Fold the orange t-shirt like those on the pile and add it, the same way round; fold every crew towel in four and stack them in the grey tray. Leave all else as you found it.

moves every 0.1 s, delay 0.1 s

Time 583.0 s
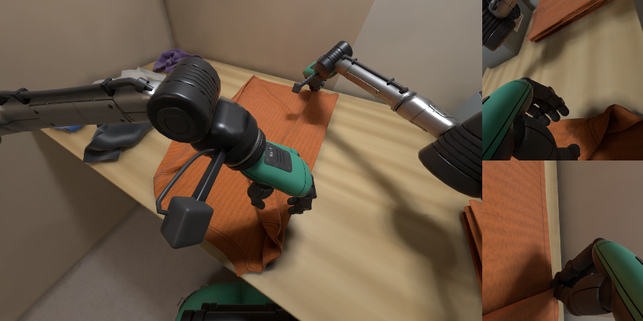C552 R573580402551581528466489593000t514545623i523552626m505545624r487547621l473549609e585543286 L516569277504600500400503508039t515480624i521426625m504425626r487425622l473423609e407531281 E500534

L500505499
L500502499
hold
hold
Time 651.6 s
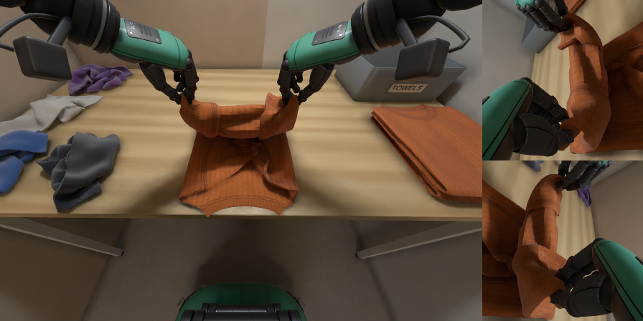C552 R528546325503595530407492536001t514538625i521555626m504553628r488547621l472549609e616532263 L471546323497595531408509463000t514461625i520445626m502448627r488453621l472451610e384527258 E500534

R500516479498499501500 L500516479497501500500
R500513483498499500500e508500488 L500514483498501500500
R500509488 L500509488
R500505493499499500500 L499506493499501499500
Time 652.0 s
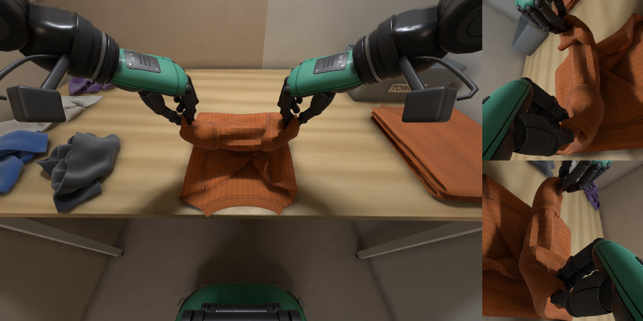C552 R528552317502596528407492535001t514538625i521555626m504553628r488547621l472549609e619533258 L471552316498596528407508464000t514461625i520445626m502448627r488453621l472451610e381529252 E500534

hold
hold
hold
L500499499
R500500499
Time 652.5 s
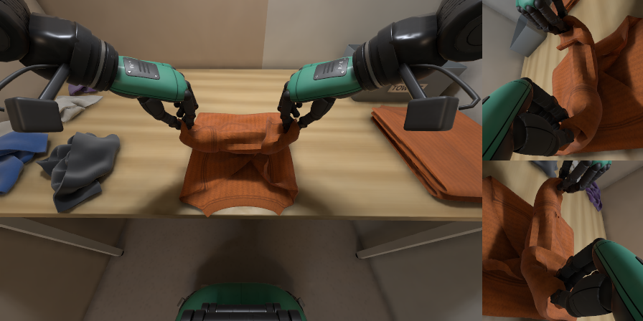C552 R528554315502596527406492535001t515538625i521555626m504553628r488547621l472549609e620533256 L471554314499596527407509464000t514461625i520445626m502448627r488453621l472451610e380529251 E500534

hold
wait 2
R501500500 L500500500e500496499
L500501500e501494499
R500501500e500495496 Le500492498
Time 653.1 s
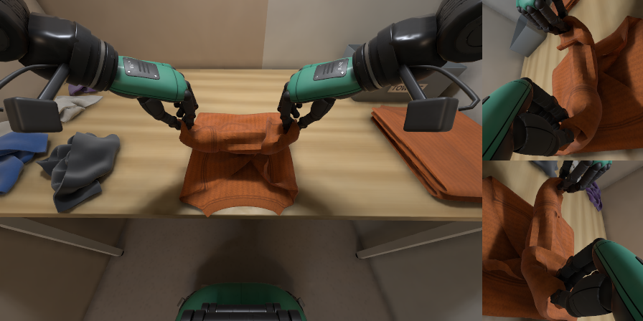C552 R528554315502596527406492534001t515538625i521555626m504553628r488547621l472549609e620533256 L471554314499596527407509464000t514461625i520445626m502448627r488453621l472451610e380529251 E500534

Re500492495 L500501500e500491497
Re500488494 Le500488495
Re500486492 Le501486495
Re500484491 Le501484494
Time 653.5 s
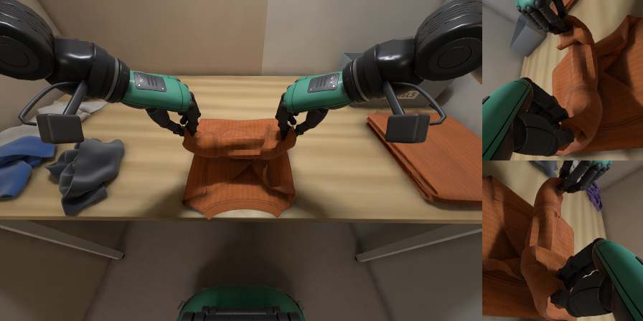C550 R528558317502596527406492534001t515538625i521555626m504553628r488547621l472549609e620534256 L471558316499596527407509464000t514461625i520445626m502448627r488453621l472451610e380529251 E500534

Re500482491 L500501500500500501500e501482494
Re500482492 Le501481494
R500501500e499482492 Le501481494
Re499481492 Le501480494
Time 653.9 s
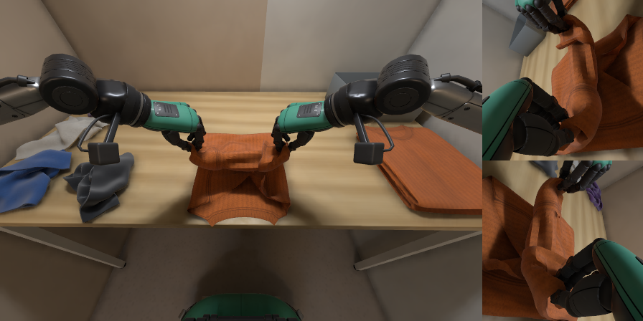C547 R528570323502596527406492534001t515538625i521555626m504553628r488547621l472549609e620539259 L471570321498596527407508464000t514461625i520445626m502448627r488453621l472451610e380533254 E500534

Re499481492 Le502480494
R500500499e498482493 Le502481495
Re498483494 Le502482495
Re498484495 L499500500e502484496
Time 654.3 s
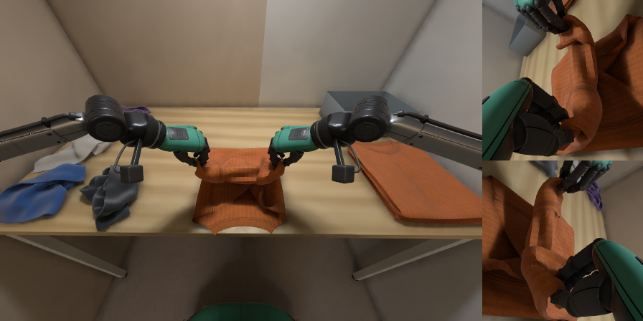C544 R528582328502596527406492534001t515538625i521555626m504553628r488547621l472549609e619543261 L471582327498596527407508464000t514461625i520445626m502448627r488453621l472451610e381537258 E500534

Re499486496 Le501486497
R500499500e499489497 L500499500e501488498
Re499491497 Le501491498
L500498500
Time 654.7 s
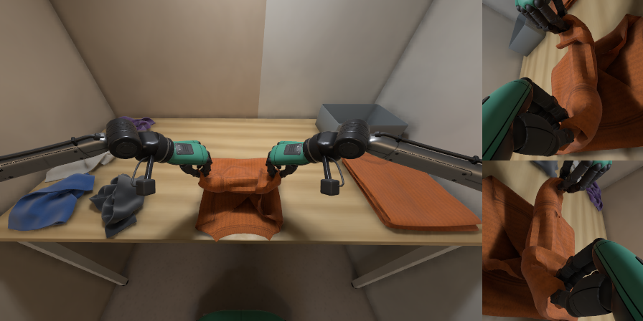C542 R528590331502596527406492535001t515538625i521555626m504553628r488547621l472549609e618545263 L471589330498596527407508464000t514461625i520445626m502448627r488453621l472451610e382539260 E500534

hold
hold
L500498500
hold
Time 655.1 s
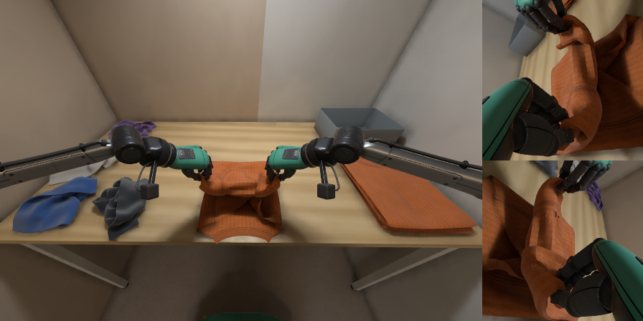C542 R528593333502596527406492534001t515538625i521555626m504553628r488547621l472549609e618547264 L471593331498596527407508464000t514461625i520445626m502448627r488453621l472451610e382541261 E500534

hold
hold
hold
hold
R501500498501500500500 L500501498501500500500
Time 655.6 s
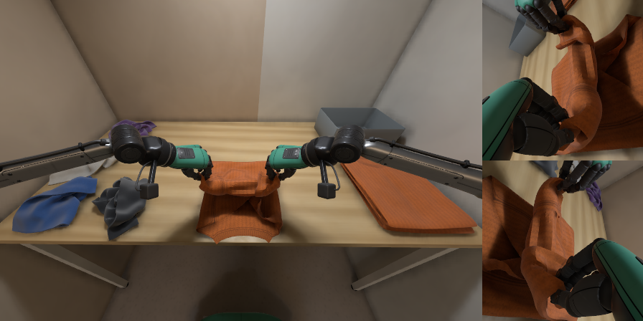C542 R528592333502596527406492534001t515538625i521555626m504553628r488547621l472549609e618547264 L471592331498596527407508464000t514461625i520445626m502448627r488453621l472451610e382541261 E500534

R501502494502500500500 L500503494502501501500
R500507489504499499500 L500507489504502501500
R500511485506497498500 L500510485506503502500
R500514483507497497500 L499514483507503503500
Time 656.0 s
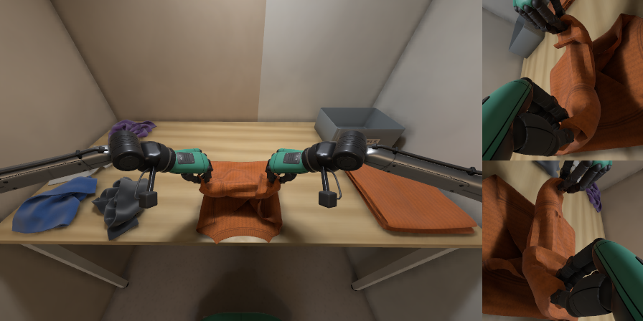C542 R528594330502595530406491534001t515538625i521555626m504553628r488547621l472549609e619547262 L471594329498595530406509466000t514461625i520445626m502448627r488453621l472451610e381541259 E500534

R501515483507497497500 L499515483507503503500
R500516483507496497500 L500516483508504503500
R501517484508496497500 L500517484508504503500
R500517485509496497500 L500518484508504503500
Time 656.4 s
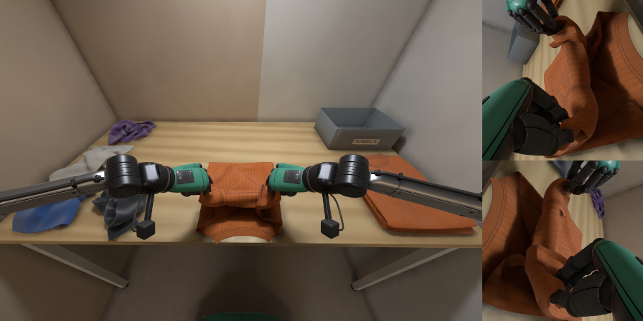C542 R528601323504591541404492527001t515538625i521555626m504553628r488547621l472549609e622548257 L471600322496591541404508472000t514461625i520445626m502448627r488453621l472451610e379543254 E500534

R500517486509497498500 L499518485509504503500
R500517487508497498500 L500517487509504502500
R500516488508497497500 L500516489508503502500
R500512492506497498500 L500512492506502502500
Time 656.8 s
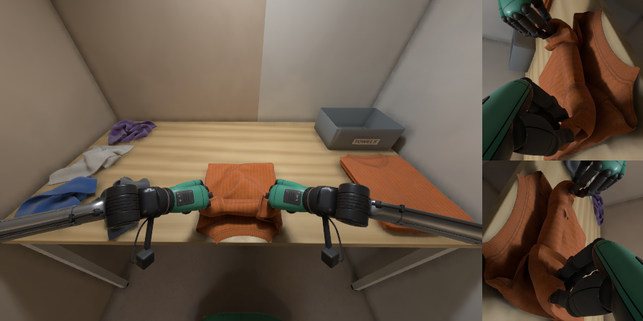C542 R528607319504586551403492523001t515538625i521555626m504553628r488547621l472549609e623551252 L471607317495586551403508477000t514461625i520445626m502448627r488453621l472451610e378546250 E500534

R500507495504498499500 L500507495
R500503498 L500503497501501501500
hold
hold
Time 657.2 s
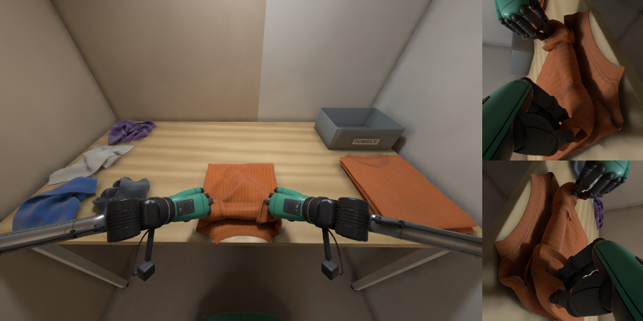C542 R528610317505582557402492519001t515538625i521555626m504553628r488547621l472549609e624552250 L471610315495583556402507480000t514461625i520445626m502448627r488453621l472451610e377548248 E500534

hold
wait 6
R501501498502500499500t506545473i498477488m501482490l500501500 L500501498502500500500t507455473i499524488m503515492r500499500l500499500
R501503496504500499500t504529485i499489494m500494494r499509502l498507501 L499503497504500501500t505471486i500512494m502504496r499490502l498491501
R502504495505500499500t501498498i500510500m500511498r499520502l497520502 L497504495505500501500t501503498i501491499m501484500r498475503l497479502
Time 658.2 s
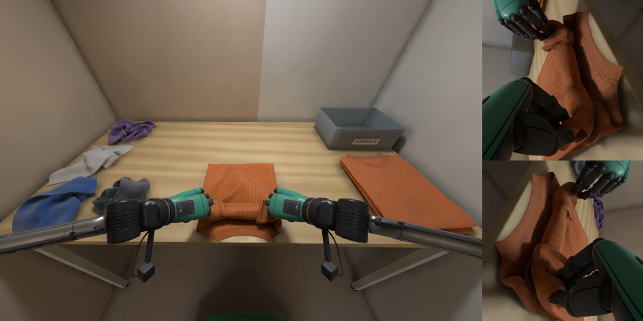C542 R528610316505582557402492519001t515538625i521555626m504553628r488547621l473549609e624552250 L471610315495582557402507480000t514461625i520445626m503448627r488453621l472451610e377548248 E500534

R503503495505500499500t500476500i500519500m500521499r500530500l499527501 L496503494505500501500t500525500i500482500m500473500r500470500l500472500
R505502495505500498500t500472500i500524500m501519499r501521499l502525499 L496502494505500501500t500529500i500477500m501478499
R506501494504500499500m500517499r501510498l502513498 L495501494505500501500i500482500m501486498
R506500494504500499500t500492499i500507499m500508499r500505499l502507498 L494500494504500501500t500508500i500492500m500497499r501496499l501494499
